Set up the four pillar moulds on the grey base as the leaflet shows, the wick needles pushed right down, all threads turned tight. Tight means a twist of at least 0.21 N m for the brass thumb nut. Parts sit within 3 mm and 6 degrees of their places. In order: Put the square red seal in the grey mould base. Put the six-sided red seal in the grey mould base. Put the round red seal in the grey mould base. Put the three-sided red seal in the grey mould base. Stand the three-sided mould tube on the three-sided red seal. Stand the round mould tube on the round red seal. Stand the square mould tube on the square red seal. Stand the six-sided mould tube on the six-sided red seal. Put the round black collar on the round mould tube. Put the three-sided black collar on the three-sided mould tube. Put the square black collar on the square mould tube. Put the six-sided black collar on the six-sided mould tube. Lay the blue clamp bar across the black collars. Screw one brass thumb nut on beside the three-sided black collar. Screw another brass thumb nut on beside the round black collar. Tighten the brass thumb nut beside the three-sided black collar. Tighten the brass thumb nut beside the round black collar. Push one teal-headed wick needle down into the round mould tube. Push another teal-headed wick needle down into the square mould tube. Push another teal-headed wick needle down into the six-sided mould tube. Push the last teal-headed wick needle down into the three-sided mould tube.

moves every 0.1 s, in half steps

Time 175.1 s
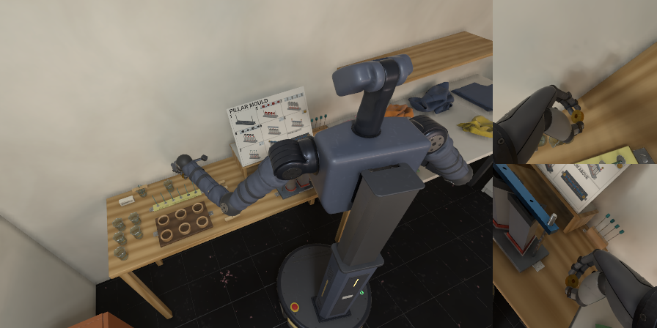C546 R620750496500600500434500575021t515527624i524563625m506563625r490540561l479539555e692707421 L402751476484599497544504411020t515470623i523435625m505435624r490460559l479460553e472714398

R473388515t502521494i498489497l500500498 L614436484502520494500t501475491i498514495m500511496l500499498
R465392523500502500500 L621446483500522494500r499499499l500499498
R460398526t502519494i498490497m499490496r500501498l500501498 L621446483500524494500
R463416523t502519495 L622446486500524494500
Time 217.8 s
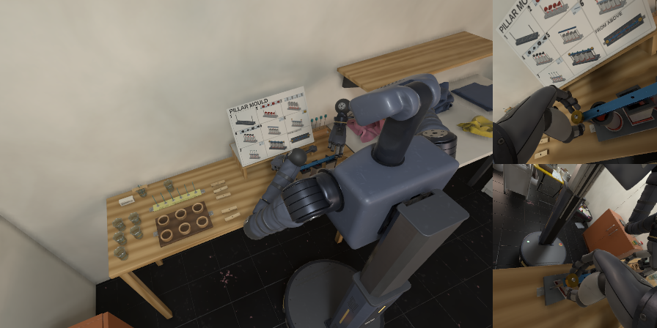C546 R596733484500600500472500404028t515525624i523569625m507568625r490540566l478539559e666673470 L527733455500600500553500415027t515474624i524433625m506432625r490459564l478460557e494719377

R503500499500548500500t501513497i500494499m500494498r500500499l501500499 L500502500500548500500t501487497i499505499m500506498r500500501l501501501
R501500498500588500500t500502500i500499500m500499500r500500501l501500500 L498502499500590500500t500498499i500499500m500501499r500500501l500500501
R501500498500608500500t501510498i500495499m499494498r500500498l500500499e586486455 L497498496500608500500t500489497i499503499m500505498r500500499l500500499
R501500498502612501500t503518495i499492498m499490497r500500497l500500497 L499498497501612498500t500480494i499507498m500509497r500500497l500500498
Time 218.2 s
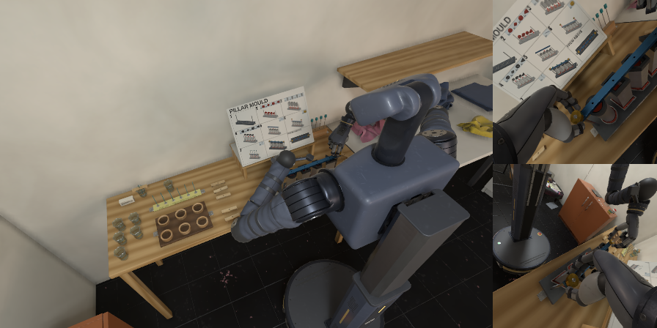C546 R597733484501600500426501433024t514528624i524567625m506567625r490540566l479539559e678672464 L527733455499600499502499400023t517472624i524434625m506433625r490459565l479461559e481712371

R501500498502606501500t504520493m499490496 L498498499501608498500t501474491i499512497m500514495
R499500497499596502500t504518494i499492498m500490497r500500497 L498498499501602498500t500475491i499511497r500500497l501499497
R499500497499586502500t503516495m500491497r500500497l501501498 L497498501501600498500t500477492r500500497
R499500497501580503500t503515496i499493498m500492497l501501498 L497498501499602497500t500479493i498509498m500512496l501499498e485468542
